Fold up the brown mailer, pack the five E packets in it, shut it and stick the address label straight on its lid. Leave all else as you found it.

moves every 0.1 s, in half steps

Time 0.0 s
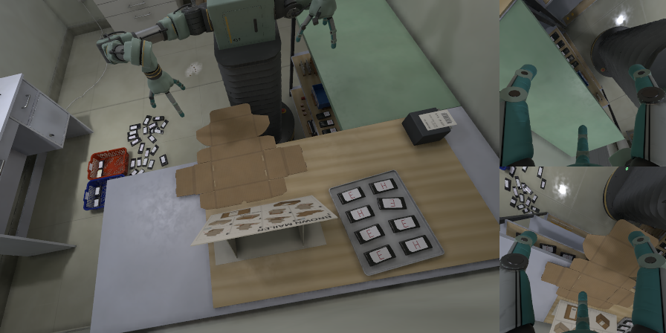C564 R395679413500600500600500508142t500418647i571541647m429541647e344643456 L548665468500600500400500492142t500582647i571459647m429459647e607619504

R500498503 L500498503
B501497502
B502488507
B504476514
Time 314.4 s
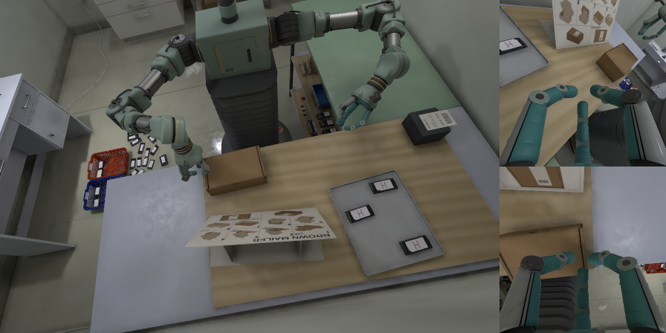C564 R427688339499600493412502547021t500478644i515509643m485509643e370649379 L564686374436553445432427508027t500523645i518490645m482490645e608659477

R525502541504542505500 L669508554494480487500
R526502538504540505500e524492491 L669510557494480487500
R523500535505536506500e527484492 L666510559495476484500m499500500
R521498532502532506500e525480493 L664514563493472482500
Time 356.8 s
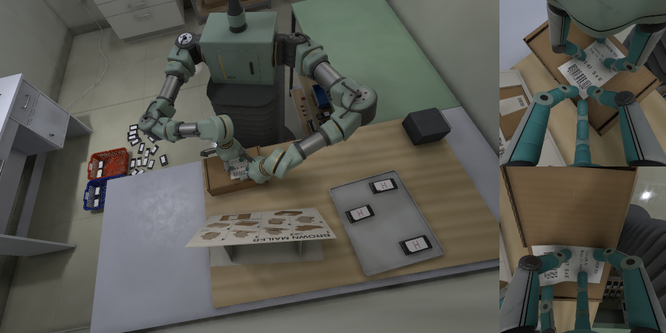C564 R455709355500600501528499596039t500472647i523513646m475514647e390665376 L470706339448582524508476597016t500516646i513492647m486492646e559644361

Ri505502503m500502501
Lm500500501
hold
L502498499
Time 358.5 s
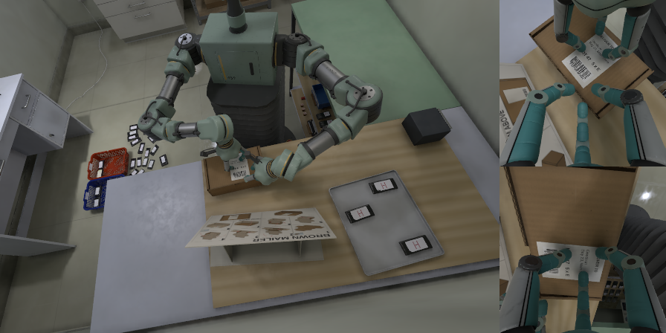C564 R455708355500600501526499597043t500472647i529516649m476515647e390664376 L476702336447581525508475597037t500528647i522487647m477487647e564643363

R508476519497458500500i498499498m500499499 L578430537500490500500t500526500i524486500m476486500
R511488520498452501500i495498498 L587432548500484500500t500526500i525486500m476486500e585470565
R512502518500452500500i495498498m500499500 L591438553500478500500t500526500i525486500m475486500
R510514515500454500500 L594442556500476500500t500527499i525486499m476486499
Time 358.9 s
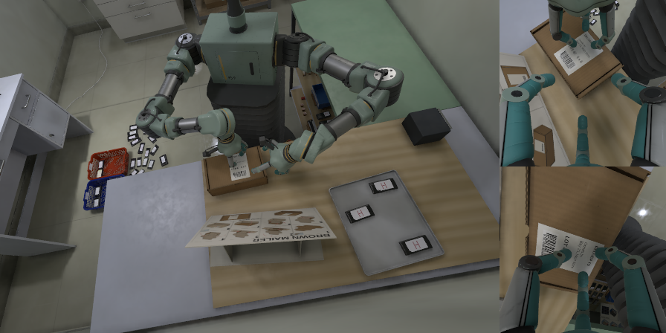C564 R457705358500600500500500600041t500472647i526515647m476514646e390660376 L490691343445581520500476597104t500561647i552470648m449470648e578638374

R504524512502468499500 L591444555500474500500t500521500i519489499m480489499
R501528507500482500500 L585446555502476499500
R498524504 L568456546502480499500t500505500
R498516504 L549468532502486499500
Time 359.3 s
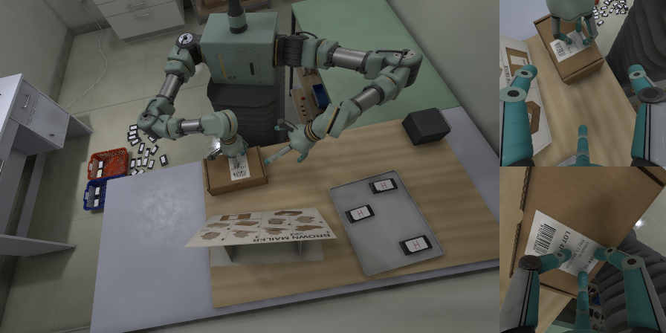C564 R458709359500600500486500599040t500472647i525514646m476514646e390662376 L505682351443581512486476596142t500582647i571459646m429459647e593638388

R498514501 L528482519
R498512501
R497498500
R499484498500504500500i499501501 L497498500500500500500
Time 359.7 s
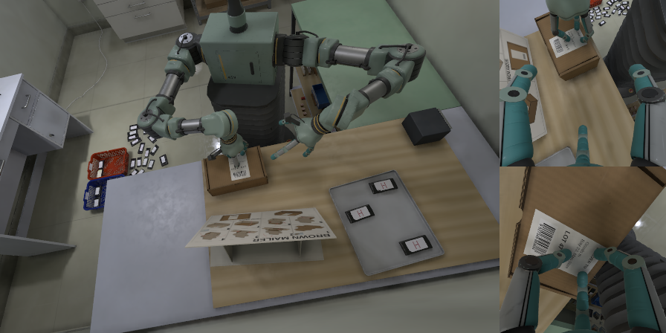C564 R458709359500600500485500599040t500472647i525514646m476513646e391662376 L508680353442581511483475595142t500582647i571459646m429459647e596639392

R500474490499516498500m500501501
R502468480499530498500
R501476473499542498500
R503488469500548500500e519508495 Le497498497
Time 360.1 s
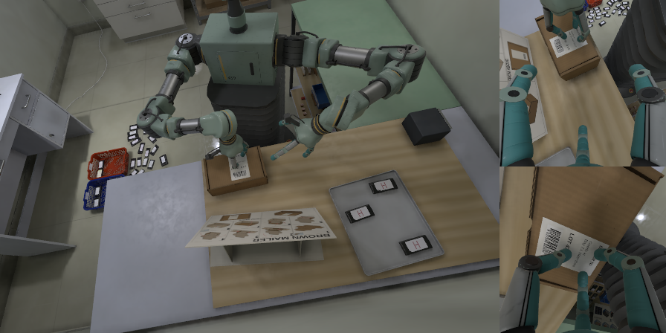C564 R458705356500600500499500600040t500472647i524514647m476514647e392660376 L508680353442581511483475595142t500582647i571459646m429459647e596639392

R504502466500548500500
R503516469500546500500
R501524479500532500500
R500528490 L498498504
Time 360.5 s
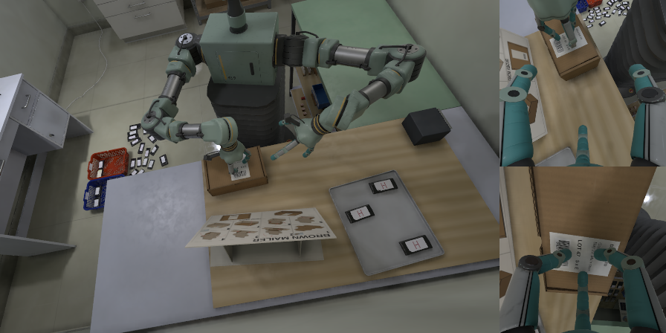C564 R459707350500600500525499597040t500472647i524514647m476514647e394663375 L508680353442581511483475595142t500582647i571459646m429459647e596639392

R499524498
R498516501
R498512501
R498510501
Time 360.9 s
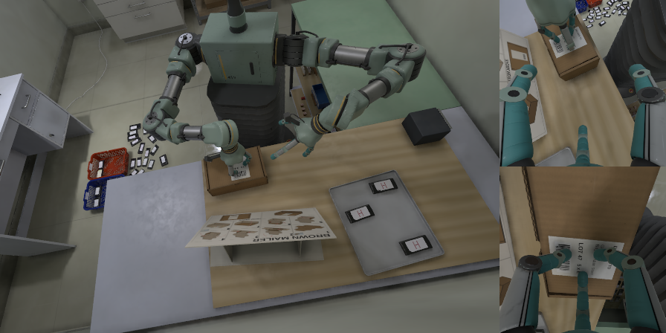C564 R459709350500600501527499596040t500472647i524514646m476514647e394664375 L508680353442581510483476595142t500582647i571459646m429459647e596639392

R498496501
R497482500497502500500
R501472494497516500500i501500501
R503468487497530500500
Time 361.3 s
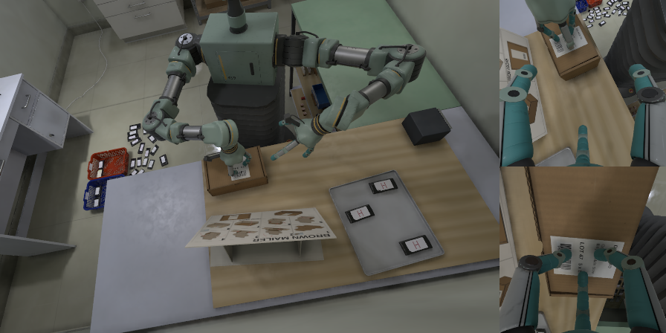C564 R459708349500600500529500596040t500472647i524514647m476514647e395663375 L508681353442581511483475595142t500582647i571459646m429459647e596639392

R505476483500542500500
R504488479500546500500e519490495
R504502476500548500500i499500500e517500496
R502514478500546500500
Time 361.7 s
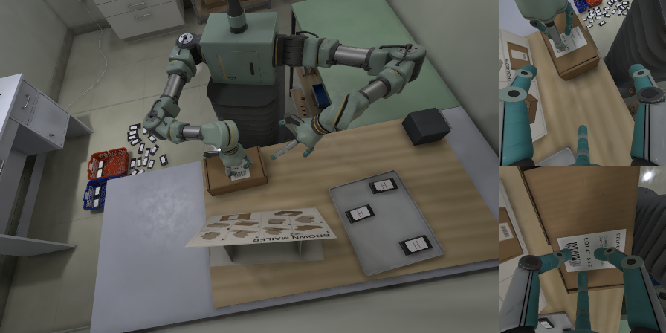C564 R460705346500600500552500585040t500472647i525514647m476514647e397661374 L508680353442581511483475595142t500582647i571459646m429459647e596639392

R502524486500534500500
R501528494
R500524500
R500516503
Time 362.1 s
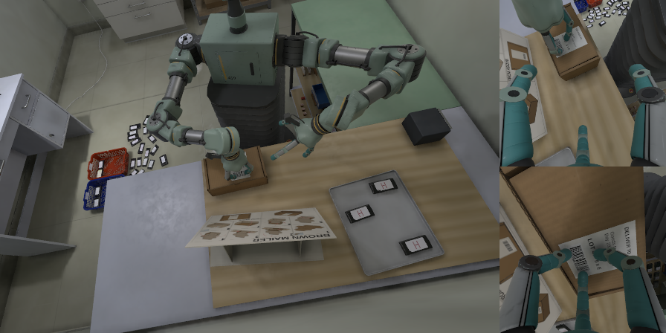C564 R460709344500600501564500577040t500472647i524514646m476514647e398664374 L508680353442581511483475595142t500582647i571459646m429459647e596639392

hold
R498510501i501501501
hold
hold
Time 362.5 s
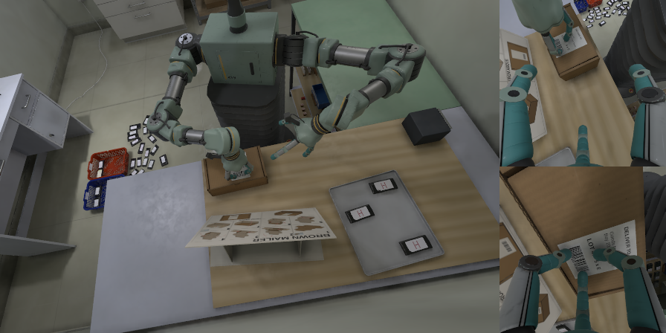C564 R460709344500600501564499576039t500472647i524513646m476514647e398664374 L508680353442581511483475595142t500582647i571459646m429459647e596639392

Ri501502501
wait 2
R497496503497498500500t500491500i509507502m491505500
R495478504497496500500t500483500i519512501m482510499
R488446504497494500500t500476500i530519500m472516498
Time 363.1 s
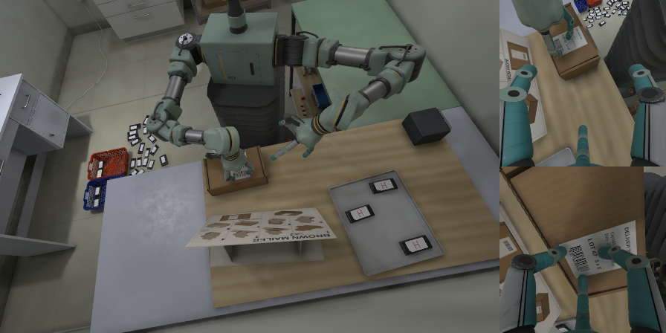C564 R460708344500600500564500577064t500460647i535521647m465520647e398664374 L508681353442581511483475595142t500582647i571459646m429459647e596639392

R478416508500490500500t500474500i533519497m475514499
R454402514500482500500t500474500i524513499m478513500
R428402519500476500500t500473500i519510500m480512501
R408408523500472500500t500480500i513507501m483510501
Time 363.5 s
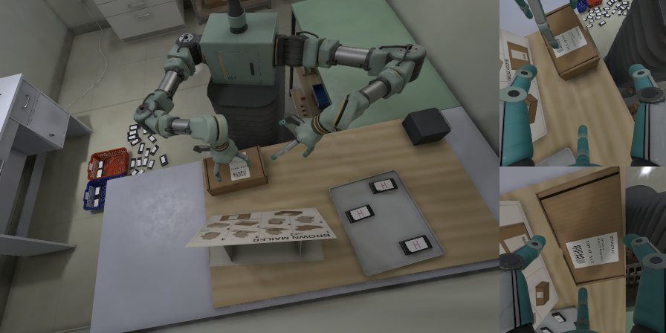C564 R452693345500600500555500583134t500426647i566538646m436537647e393653376 L508680353442581511483475595142t500582647i571459646m429459647e596639392

R396412524500470500500m490506500
R394416524500470500500t500495499
R394418524500470500500
R396420524500470500500e426442549
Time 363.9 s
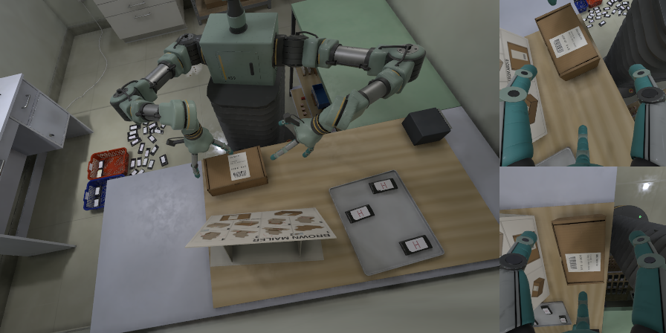C564 R435679349500600500540500592142t500418646i572541647m429541647e378641383 L508680353442581511483475595142t500582647i571459646m429459647e596639392

R404424524500472500500e436446549
R423440519500478500500
R444458514500484500500
R469476507
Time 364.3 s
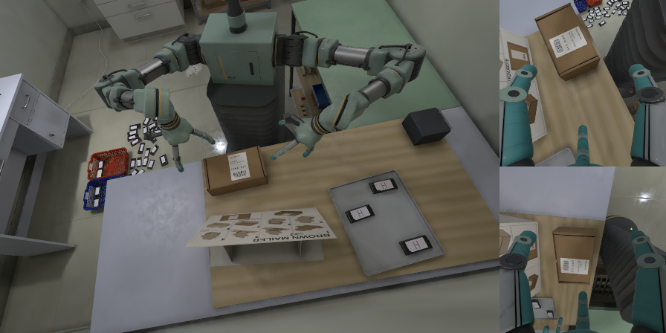C564 R422670351501600499528500596142t500418646i572541647m429541647e368634390 L508680353442581511483475595142t500582647i571459646m429459647e596639392

hold
hold
hold
R498498504
hold
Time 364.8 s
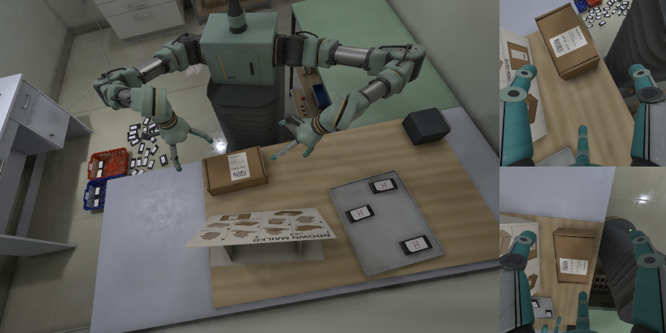C564 R422669351500600500527500596142t500418646i572541647m429541647e367633391 L508680353442581511483475595142t500582647i571459646m429459647e596639392

hold
hold
hold
hold
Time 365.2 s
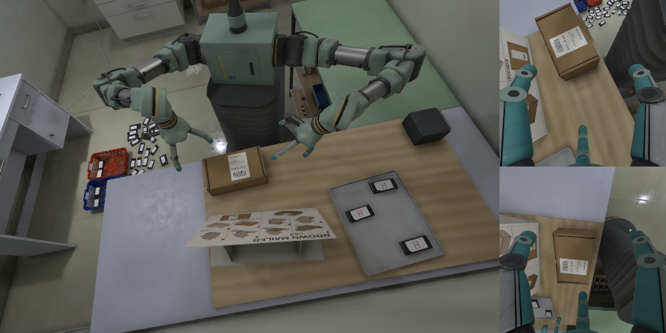C564 R421669352500600500528500596142t500418646i572541647m429541647e367633391 L508680353442581511483475595142t500582647i571459646m429459647e596639392

hold
hold
hold
hold
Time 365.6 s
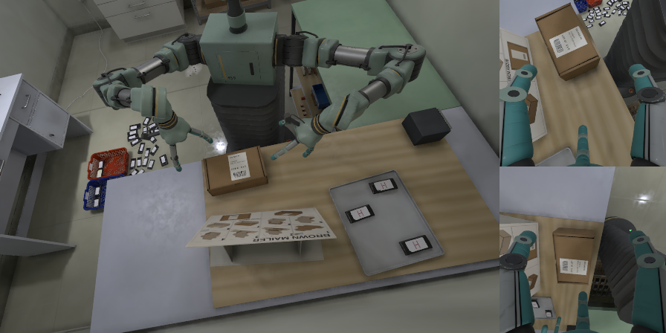C564 R422669352500600500528500596142t500418646i572541647m429541647e367633391 L508680353442581511483475595142t500582647i571459646m429459647e596639392

done
